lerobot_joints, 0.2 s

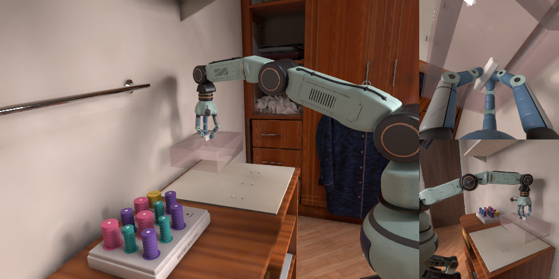R joints 23 53 31 6 83 -23, 624 -262 181, 5 1 -100, 100 0 5, 8, tips 0 -20 146, 5 6 144, -5 6 143. Torso joints 149. Base. Camera 104 786 486, 42 -87 -27, -91 -42 -7
{"j1.pos": 23.4, "j2.pos": 53.2, "j3.pos": 30.8, "j4.pos": 5.9, "j5.pos": 83.1, "j6.pos": -23.5, "grip.pos": 5, "thumb_x.pos": 0.0, "thumb_y.pos": -20.1, "thumb_z.pos": 146.1, "index_x.pos": 4.8, "index_y.pos": 5.7, "index_z.pos": 143.9, "middle_x.pos": -5.4, "middle_y.pos": 5.7, "middle_z.pos": 143.3, "t1.pos": 149.4, "forward.pos": 0.0, "left.pos": 0.0, "turn_left.pos": 0.0}

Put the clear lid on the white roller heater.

{"j1.pos": 22.5, "j2.pos": 47.1, "j3.pos": 41.1, "j4.pos": 5.7, "j5.pos": 78.8, "j6.pos": -23.0, "grip.pos": 14, "thumb_x.pos": 0.0, "thumb_y.pos": 7.0, "thumb_z.pos": 130.6, "index_x.pos": -20.4, "index_y.pos": -11.9, "index_z.pos": 120.4, "middle_x.pos": 19.4, "middle_y.pos": -11.3, "middle_z.pos": 121.0, "t1.pos": 149.5, "forward.pos": 0.0, "left.pos": 0.0, "turn_left.pos": 0.0}
